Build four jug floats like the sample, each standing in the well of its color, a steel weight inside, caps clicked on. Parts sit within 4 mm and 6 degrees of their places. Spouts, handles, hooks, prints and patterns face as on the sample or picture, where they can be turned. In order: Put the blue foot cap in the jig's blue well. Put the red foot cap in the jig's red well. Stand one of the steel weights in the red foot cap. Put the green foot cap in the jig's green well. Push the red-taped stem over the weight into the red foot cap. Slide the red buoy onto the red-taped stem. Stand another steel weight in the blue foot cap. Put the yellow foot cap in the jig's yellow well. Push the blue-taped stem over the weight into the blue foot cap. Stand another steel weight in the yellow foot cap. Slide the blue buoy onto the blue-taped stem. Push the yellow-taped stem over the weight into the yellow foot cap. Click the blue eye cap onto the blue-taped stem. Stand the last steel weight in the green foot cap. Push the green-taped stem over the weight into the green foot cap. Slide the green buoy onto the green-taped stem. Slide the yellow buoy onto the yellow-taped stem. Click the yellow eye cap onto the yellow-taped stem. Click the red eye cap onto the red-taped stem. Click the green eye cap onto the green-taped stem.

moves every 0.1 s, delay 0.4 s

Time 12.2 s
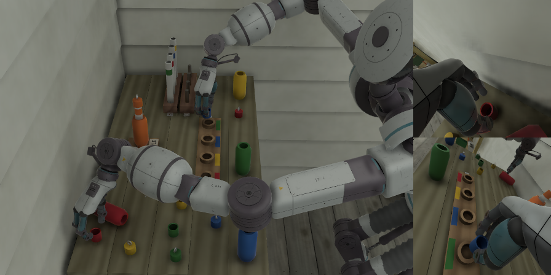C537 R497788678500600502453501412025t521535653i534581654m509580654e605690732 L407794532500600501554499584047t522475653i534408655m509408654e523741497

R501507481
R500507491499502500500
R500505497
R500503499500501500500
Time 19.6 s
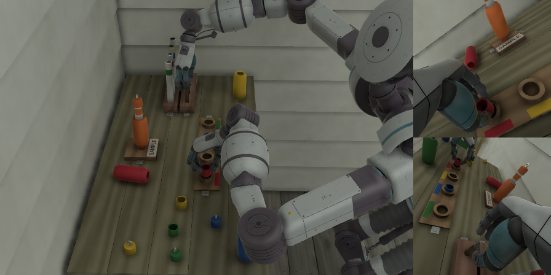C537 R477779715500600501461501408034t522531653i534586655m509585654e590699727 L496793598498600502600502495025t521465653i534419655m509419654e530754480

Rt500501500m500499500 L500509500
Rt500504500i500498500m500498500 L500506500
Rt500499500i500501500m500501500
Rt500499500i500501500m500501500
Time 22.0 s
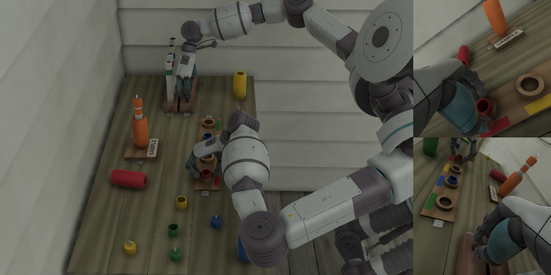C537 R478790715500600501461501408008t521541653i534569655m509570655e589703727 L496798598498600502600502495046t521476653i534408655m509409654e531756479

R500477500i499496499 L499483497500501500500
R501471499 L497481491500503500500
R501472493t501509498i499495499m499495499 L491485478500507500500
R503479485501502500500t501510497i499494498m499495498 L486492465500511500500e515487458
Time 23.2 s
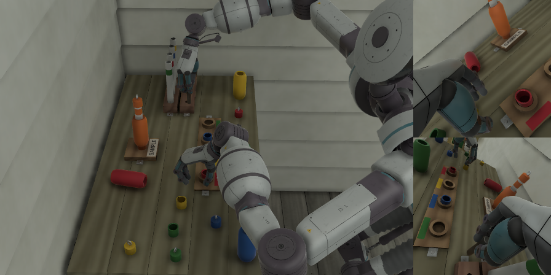C537 R480775698500600501454501411005t521543653i534567655m508569654e596695729 L486790576498600501594502467047t522476653i534408655m509409654e541747454

R511500443499512500500e492468485 L482502455500519500500e521493477
R511500443499512501500e488461478 L482502454500518499500e518494481
R510500442499512501500 L483504458500514499500e514496486
R510500442500512500500 L486505467500510500500
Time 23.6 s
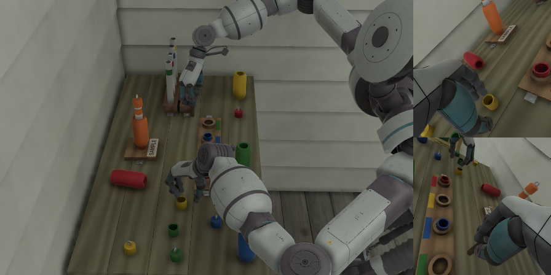C537 R483775674500600502442501419005t521544653i534568655m508569654e598688728 L479790559500600501582501443047t522476653i534408655m509409654e551743439

R509500446500511500500e476447452 L491507479500506500500
R509500450500510500500e477451447 L496508489500503500500
R508500458499508500500e479455445 L499506496
R507500467500506500500e484464452
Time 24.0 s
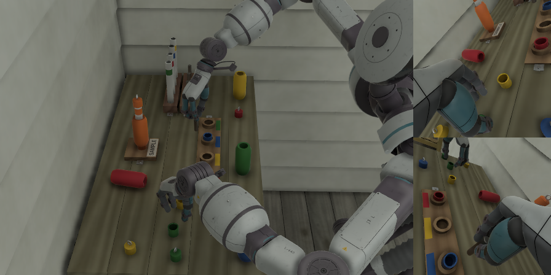C537 R487776650499600501429500430005t521544653i534568655m508569654e593672719 L471791541500600500565500424047t522476653i534408655m509409654e558740431

R506500472500505500500e489482471 L500500500500500500500
R506501474499505500500e491499489 L500500501
R506500470499505500500e491514506
R507500460500506500500e486533520
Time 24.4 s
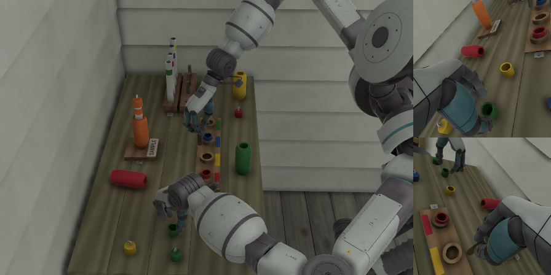C537 R490776630499600501420500440005t521544653i534568655m508569654e582651698 L468794535500600501561500421047t522476653i534408655m509409654e560741429

R508501454500507500500e480545523
R506503458499506501500e478546517
R505504468499504501500e481538510
R504506480e486528506
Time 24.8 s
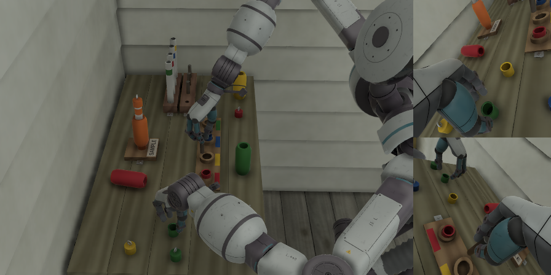C537 R492776617500600501416500446005t521544653i534568655m508569654e578648691 L468794535500600501561500420047t522476653i534408655m509409654e560741430

R502505490e492517504
R501503496e497509504
hold
hold
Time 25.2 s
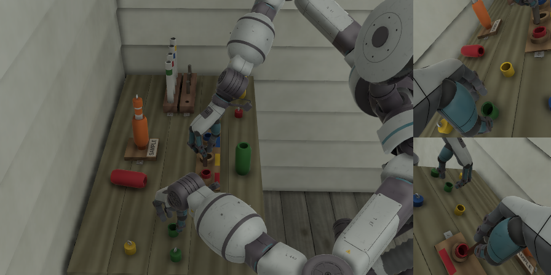C537 R494777600499600501412500453005t521544653i534568655m508569655e570665698 L468794535500600501561500421047t522476653i534408655m509409654e560741430

R501501501e500505503
R501503501500501500500e499511506
R500508501e496521508
R500513500500500500500e495529512
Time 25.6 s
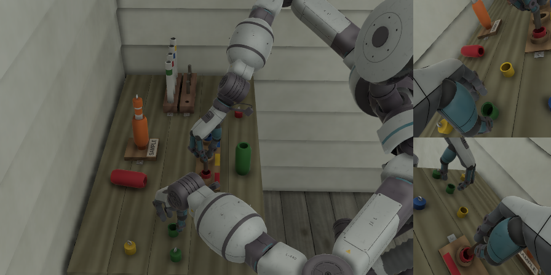C537 R494779598499600500411499454005t521544653i534568655m508569655e567669699 L468794535500600501561500420047t522476653i534408655m509409654e560741430

R500517500e494532511
R500517500e495525508
R500514500
R500509500
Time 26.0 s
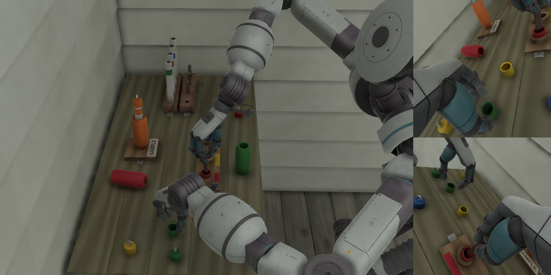C537 R495780598499600500411499454005t521544653i534568655m508569655e567674701 L468794535500600501561500421047t522476653i534408655m509409654e560741430

R500505500
hold
hold
hold
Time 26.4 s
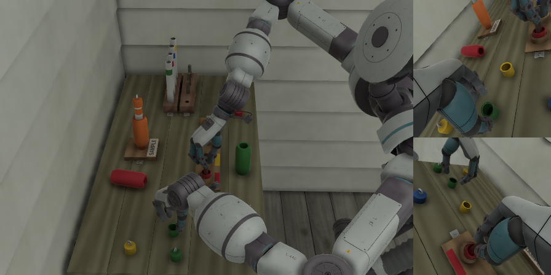C537 R494787598499600500411499454005t521544653i534568655m508569655e565684704 L468794535500600501561500421047t522476653i534408655m509409654e560741430

Rt501506499i499496499m500497499 L500503500t500497500i500504500m500503500
R500501500t501500500i500499500m500499500 L500506500t500495500i500505500m500505500
Rt500499500i500501500m500501500 L500511500i500505500
R500501500 L499514501t500496500i500505500m500505500
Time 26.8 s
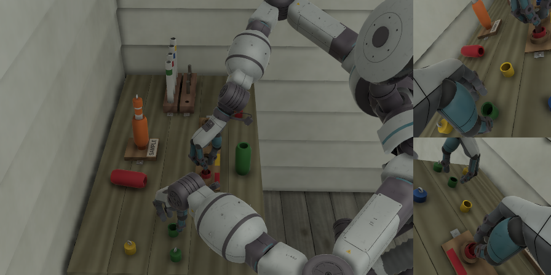C537 R494788598499600500411499454005t521544653i534568655m508569654e564684704 L468794535500600501561500421047t522476653i534408655m509409654e560741430

Rt500500499i500502500m500502500 L500514501t500497500i500505500m500505500
Rt500499500m500502500 L500510500t500497500i500505500m500505500
Rt500495500i500506500m500506500 L500505499t500497500i500505500m500505500
Rt500491500i500513500m500511500 Lt500497500i500505500m500505500
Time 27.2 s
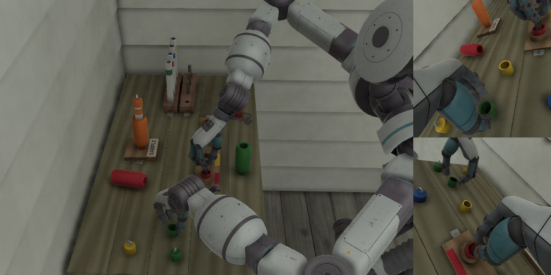C537 R495788598499600500411499454007t521542653i534569655m508570655e564684704 L468797535500600501561500421037t522471653i534413655m509414654e560742430

Rt500493500i500515499m500513499 Lt499500500i500505500m500505500
Rt500497500i499512498m501510499 Lt500498500i499501500m500500499
Rm501506500 Lt500493499i499502499m500501499
Rt500501500i500499500m501499501 Lt501488497i499503498m500502498
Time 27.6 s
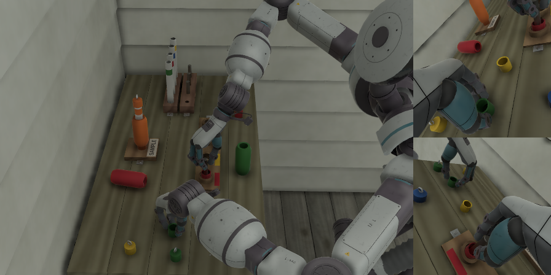C537 R495788598499600500411499454014t521539653i534573655m508574654e564684704 L468800535500600501561500421028t522468653i534419655m509420654e560744430

Rt500496500i500500501m500501501
R500495500t500492500i500503501m500504500 L500496501t501489498i499506499m500505499
R500489500 L500490501t501491499m500506499
R500480500t500495500i500503500 L499480508
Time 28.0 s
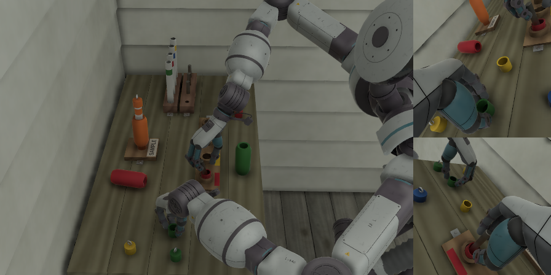C537 R495788598499600500411499454032t521534653i533587653m509586654e564684704 L468800535500600501561500421027t521468653i534421655m509421654e560744430

R500474501 L499473517500499500500t501490498
R498472507 L498471531499498500500e481489515
R494476517500501500500 L497475543499498500500e474491523
R489480531500502500500 L496480553500498500500e470493529
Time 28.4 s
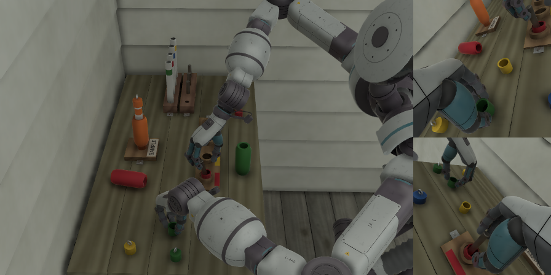C537 R494785598499600500411499454042t521527653i533589654m509589654e565683704 L468798535500600501561500421026t522467653i533421655m509421654e560743430

R484482543500502499500 L496487557500497500500e469497533
R481482550500503499500 L497489557500496500500e470498535
R480483552500504500500 L499491557500496501500e471498537
R480483552500504500500 L501492556500496501500e473498537
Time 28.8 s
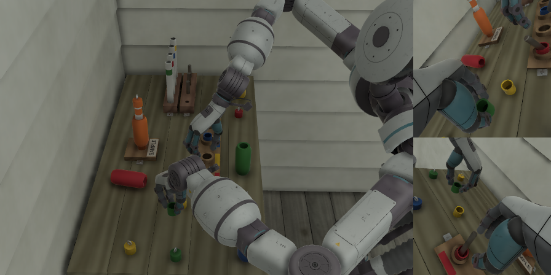C537 R493774602499600501411499455043t521526653i533590654m509590654e570677706 L468787549500600500562500422025t522467653i533421655m509421655e553740436

R479484553500504500500 L504494557500496500500e474500540
R478484553500504500500 L507495557500496500500e476499540
R477484552500505500500 L510496556500496501500e478499541
R477484552501505500500 L513497555500496501500e481500539
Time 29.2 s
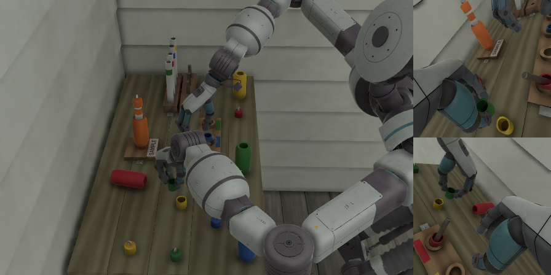C537 R486767623499600500409499459044t521526653i533590654m509590654e581677715 L467783573500600500567500425025t522467653i533421655m509421655e541739451

R477484551501505500500 L515497555500496501500e482500541
R476484551501505500500 L517499555500496500500e483500543
R475485552500505500500 L518500555500496500500e485500544
R476485552500505501500 L519500554500496500500e487500545
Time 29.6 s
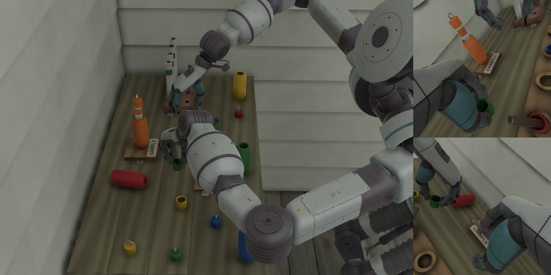C537 R478761645500600500406500465044t521526653i533590654m509590654e591680722 L471781596500600500571500430025t522467653i533421655m509421655e531738468

R479485553501505501500 L519500554501496501500e488500547
R482484553501505500500 L518500554501496501500e490500549
R484484554501505500500 L517500555500496500500e492501551
R488484555501505501500 L516500555500496500500e494499554
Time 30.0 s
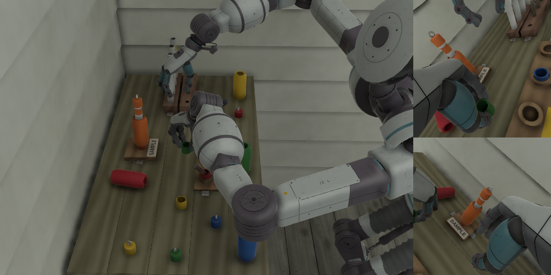C537 R468754667500600500404500471044t521526653i533590654m509590654e594682725 L479780618501600500575499434025t522467653i533421655m509421655e525738486

R491485557501505501500 L517501555500496500500e496499554
R494484557500504500500 L516500556500496501500e499498554
R497485557500504500500 L516501555500497501500e501498555
R498488557501504500500 L514504554500497501500e503493553
